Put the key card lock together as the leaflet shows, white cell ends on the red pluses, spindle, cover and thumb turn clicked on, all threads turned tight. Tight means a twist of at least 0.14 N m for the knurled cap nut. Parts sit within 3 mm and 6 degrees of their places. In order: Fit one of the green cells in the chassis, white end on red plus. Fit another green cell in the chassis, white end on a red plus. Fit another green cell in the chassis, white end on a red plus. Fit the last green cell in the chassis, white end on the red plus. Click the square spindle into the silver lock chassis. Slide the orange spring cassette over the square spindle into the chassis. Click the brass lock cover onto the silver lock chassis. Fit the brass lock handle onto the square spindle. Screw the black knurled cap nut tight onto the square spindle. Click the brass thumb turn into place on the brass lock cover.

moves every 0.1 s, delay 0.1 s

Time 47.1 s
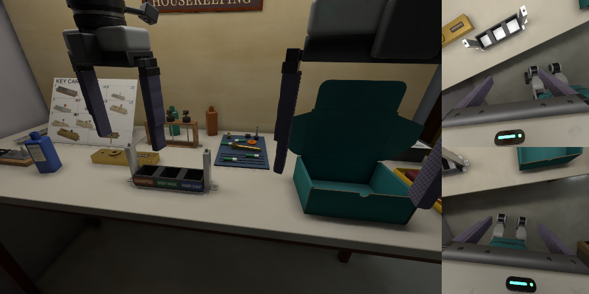C527 R533539296500600500590500457128e577486236 L457542331500600500590500457128e399494287

hold
R500498500 L500498500
R500493500e500493500 L500493500e500493500
R500487500e500486500 L500486500e500486500
R500481500e500481500 L500481500e500481500
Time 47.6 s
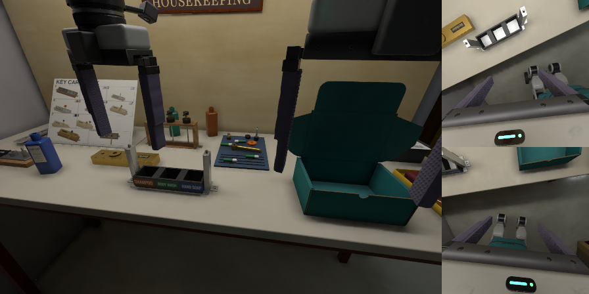C527 R533538296500600500590500457128e577487236 L457541331500600500590500457128e400495286

R500476500e499479500 L500476500e501479500
R500474500e498478500 L500474500e502477500
R500477500e499479500 L500478500e501478500
R500480500e500480500 L500481500e500479500
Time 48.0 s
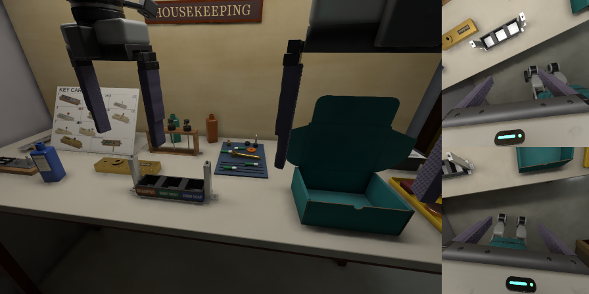C527 R534537296500600500590500457128e576487236 L457540331500600500590500457128e400495287

R500481500e501480500 L500481500e500480500
R500480500e501480500 L500480500e500480500
R500480500e500480500 L500480500e500480500
R500481500e500480500 L500481500e500480500
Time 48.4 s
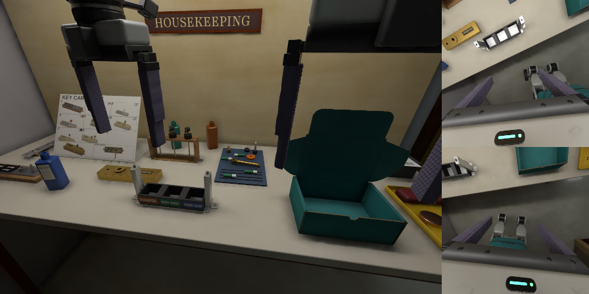C527 R534537296500600500590500457128e577487236 L457540331500600500590500457128e400494286

R500480500e500480500 L500480500e500480500
R500480500e500480500 L500480500e500480500
R500481500e500480500 L500480500e500480500
R500481500e500480500 L500481500e499480500
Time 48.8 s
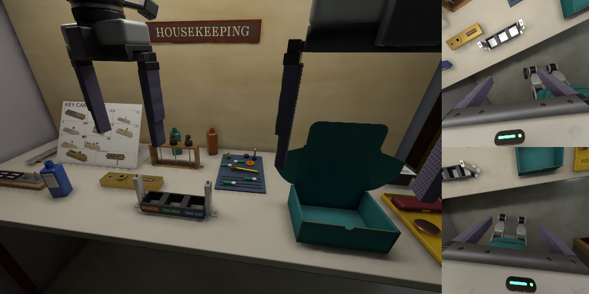C527 R534537296500600500590500457128e576487236 L457540331500600500590500457128e400494286

R500484500e501480500 L500484500e498481501
R500489500e502484500 L500490500e498486501
R500496500 L500496500
hold
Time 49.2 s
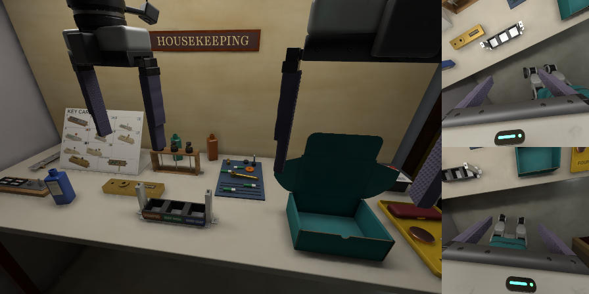C527 R534539296500600500590500457128e577486236 L457542331500600500590500457128e400494287

hold
hold
hold
hold
B500500505
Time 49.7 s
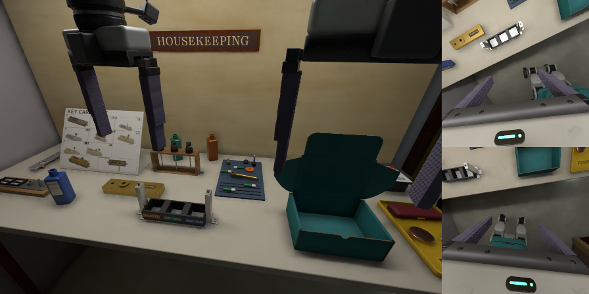C527 R534539296500600500590500457128e577486236 L457542331500600500590500457128e400494287

B500500512
B500500520
L499500500 B500500528
L499500500 B500500536
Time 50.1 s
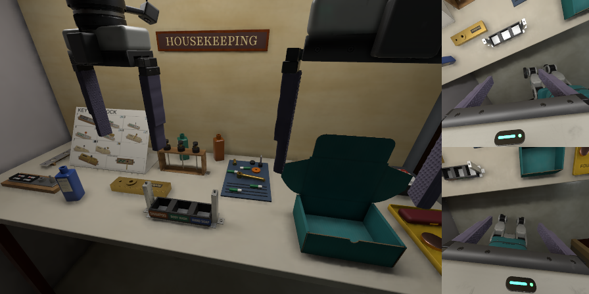C527 R533539296500600500590500457128e577486235 L457541331500600500590500457128e400494288

R499500500 B500500543
B500500549
L499500500 B500500555
B500500561
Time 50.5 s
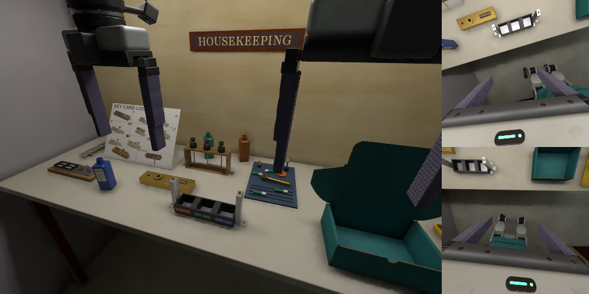C527 R533539296500600500590500457128e577486234 L457542331500600500590500457128e401494288

B500500567
B500500571
B500500575
B500500578
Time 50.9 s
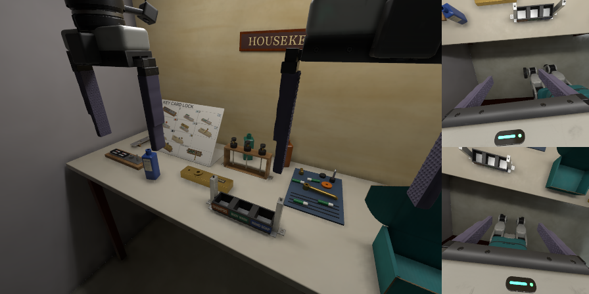C527 R533539296500600500590500457128e577486234 L457542331500600500590500457128e401494289

R499499500 B500500580
L499500499 B500500581
R500500500 B500500582
B500500582
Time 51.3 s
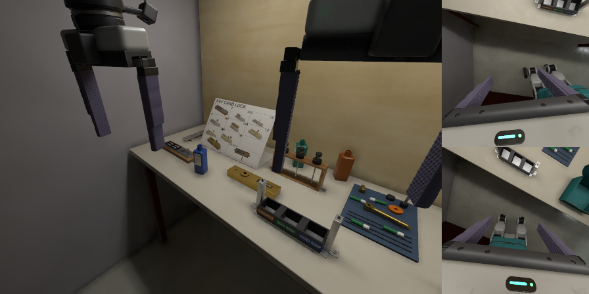C527 R533539296500600500590500457128e577486234 L456542331500600500590500457128e401494289

R500500500 B500500581
B500500580
B500500578
B500500574
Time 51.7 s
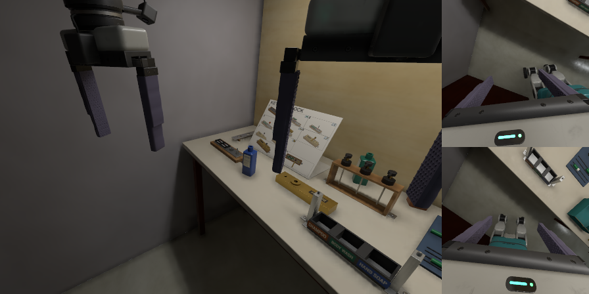C527 R533539296500600500590500457128e577486234 L456542331500600500590500457128e401494289

B500500570
L501499500 B500500566
B500500561
B500500555
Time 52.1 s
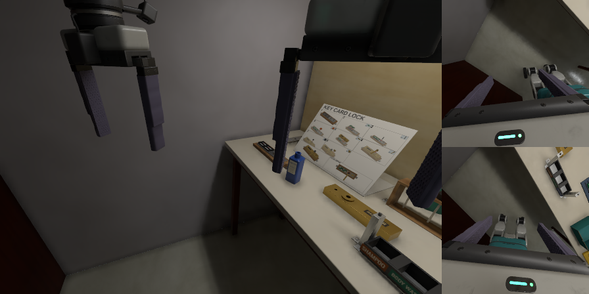C527 R533539296500600500590500457128e577486234 L456541331500600500590500457128e401494289

R501500500 B500500548
B500500541
L501500500 B500500534
B500500527
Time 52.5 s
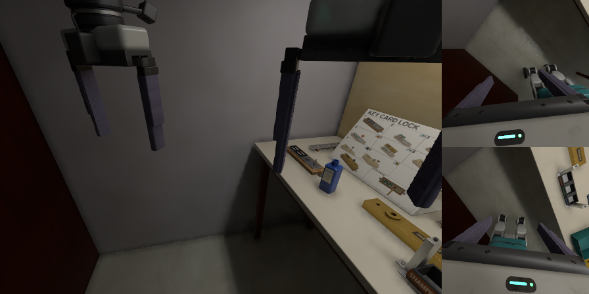C527 R533539296500600500590500457128e577486235 L457541331500600500590500457128e400494288

B500500520
B500500512
R501500499 L501500501 B501500504
B506500500
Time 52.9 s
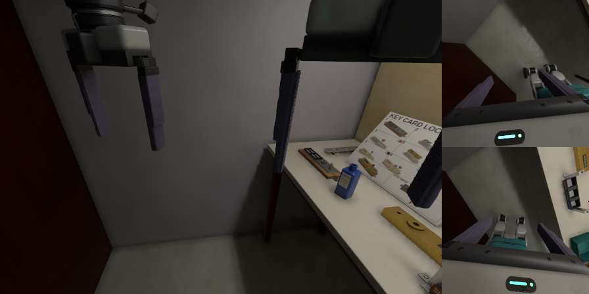C527 R533539296500600500590500457128e577486236 L457541331500600500590500457128e399494287

B515500499
B525500500
B534500500
B542500500
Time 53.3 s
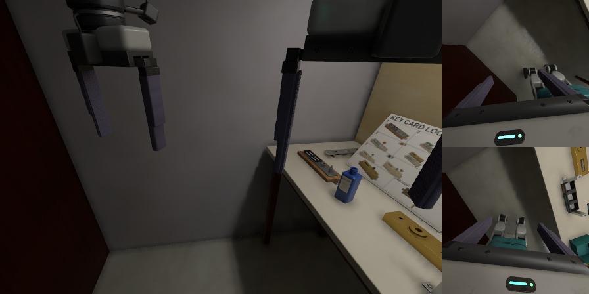C527 R533539296500600500590500457128e576486235 L457541331500600500590500457128e399494285

B549500500
B555500500
B560500500
B564500500
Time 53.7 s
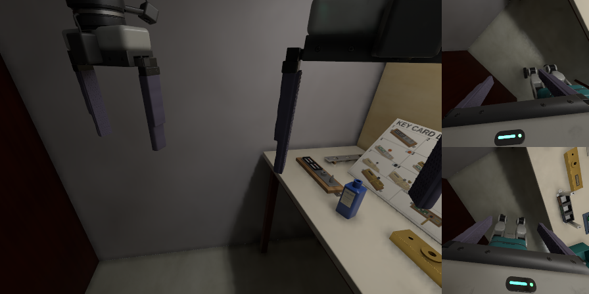C527 R533539296500600500590500457128e576486233 L457541331500600500590500457128e398494284

B567500500
B568500499
B568500499
B567500500
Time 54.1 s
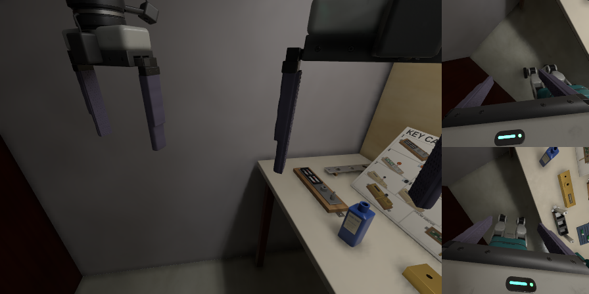C527 R533539296500600500590500457128e575486233 L457541331500600500590500457128e398494283

B564500500
B560500500
B555500500
B549500500
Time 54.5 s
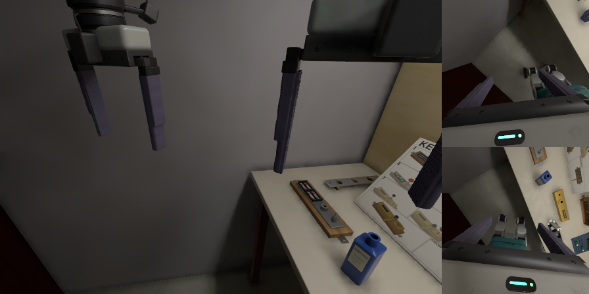C527 R533539296500600500590500457128e576486233 L457541331500600500590500457128e398494284

B542500500
B534500500
B525500500
B516500500
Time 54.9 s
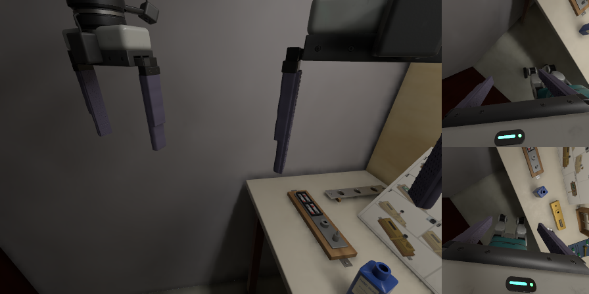C527 R533539296500600500590500457128e576486234 L457542331500600500590500457128e399494285

hold
B501500497
B499500492
B500500487
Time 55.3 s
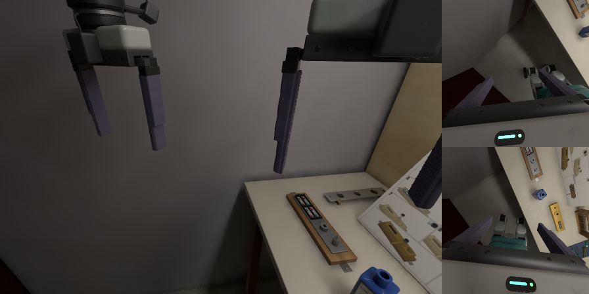C527 R533539296500600500590500457128e577486237 L457541331500600500590500457128e400494287

B501500482
B501500476
L501500500 B500500470
B500500465
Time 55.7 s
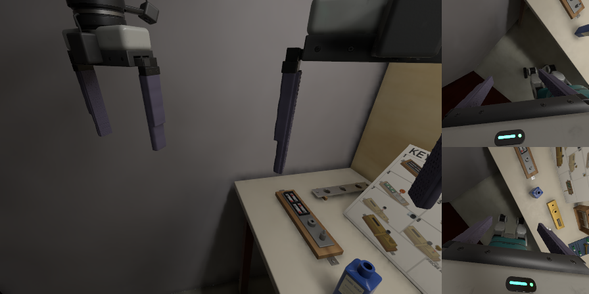C527 R533539296500600500590500457128e577486237 L457541331500600500590500457128e399494285

R501500500 B500500460
B500500455
B500500451
B500500446
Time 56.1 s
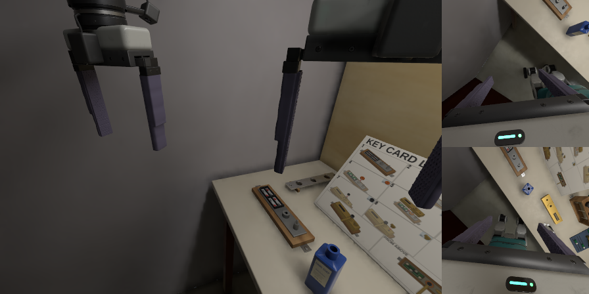C527 R534539296500600500590500457128e577486238 L457541331500600500590500457128e398494285

B500500442
L501500500 B500500438
B500500434
B500500431
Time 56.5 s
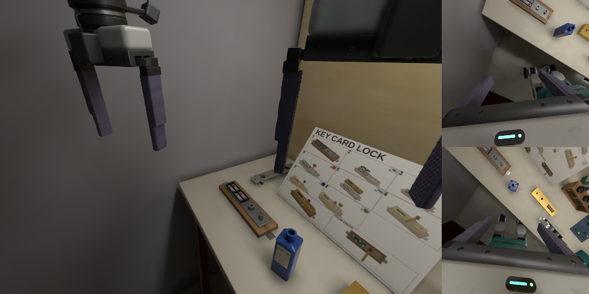C527 R534539296500600500590500457128e577486238 L457541331500600500590500457128e398494284

R501500499 B500500428
B500500425
B500500422
B500500420
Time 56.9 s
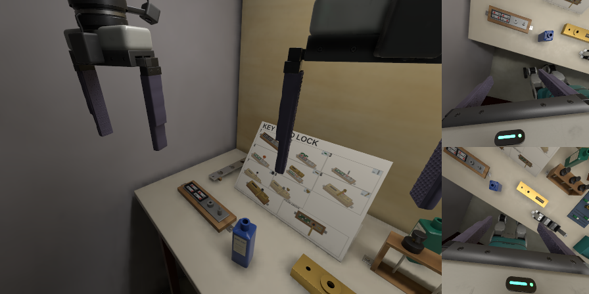C527 R534539296500600500590500457128e577486238 L457541331500600500590500457128e398494284

B500500418
B500500417
B500500416
B500500415
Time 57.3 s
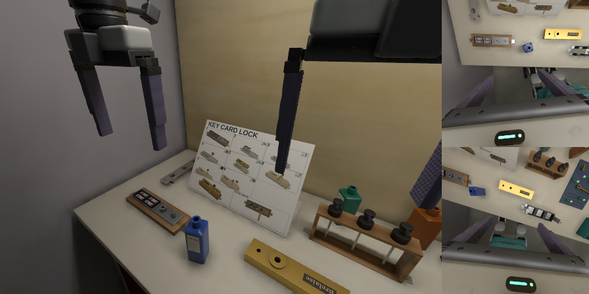C527 R534539296500600500590500457128e577486239 L457541331500600500590500457128e398494284

B500500415
B500500415
B500500415
B500500416
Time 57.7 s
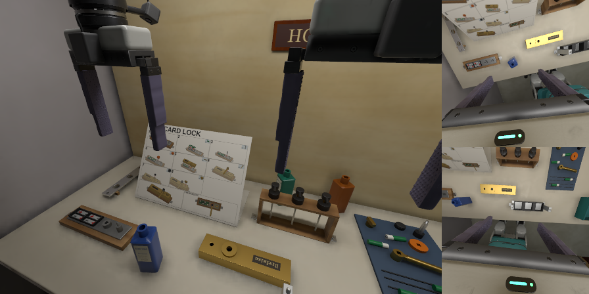C527 R534539296500600500590500457128e577486239 L457541331500600500590500457128e398494284

B500500418
B500500419
L500500500 B500500421
B500500423
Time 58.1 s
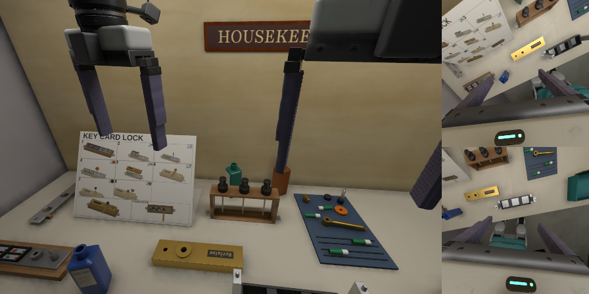C527 R534539296500600500590500457128e577486238 L457541331500600500590500457128e398494284

B500500426
B500500429
B500500432
B500500436
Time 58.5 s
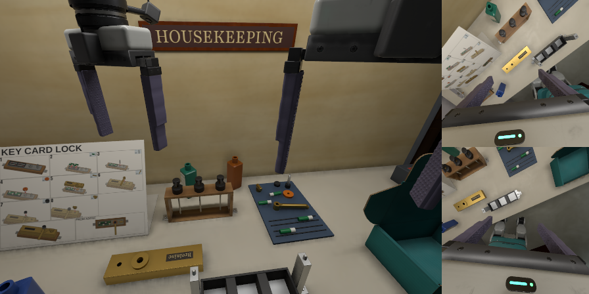C527 R534539296500600500590500457128e577486238 L457541331500600500590500457128e398494284

B500500440
R499500500 B500500443
B500500447
B500500453
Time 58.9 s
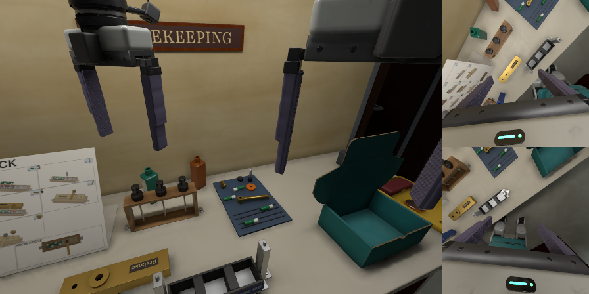C527 R534539296500600500590500457128e577486238 L457541331500600500590500457128e399494285

L499500500 B500500458
B500500462
B500500467
B500500473
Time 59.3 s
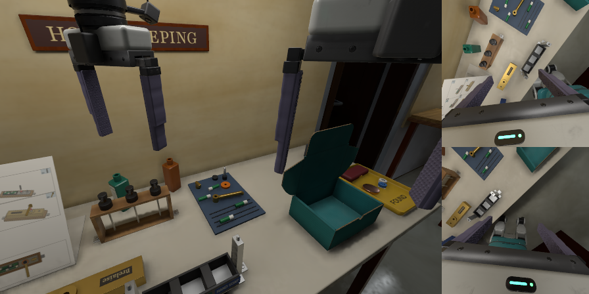C527 R534539296500600500590500457128e577486237 L457541331500600500590500457128e399494286

B500500479
B500500484
R499500501 L499500499 B500500489
hold
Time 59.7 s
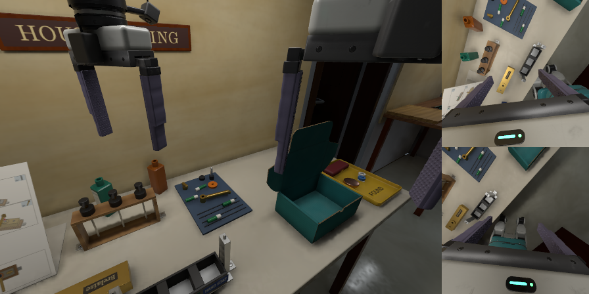C527 R534539296500600500590500457128e577486236 L457541331500600500590500457128e399494286

L499500500
hold
hold
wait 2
L499500500500499500500
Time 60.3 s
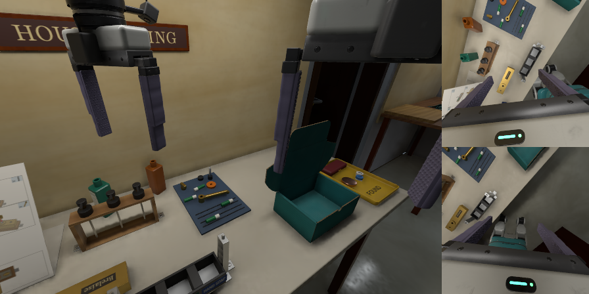C527 R534539296500600500590500457128e577486236 L457541331500600500590500457128e399494287

L497499501500497498500
L494499503501495497500
L491498504501493496500
L489498505501491494500
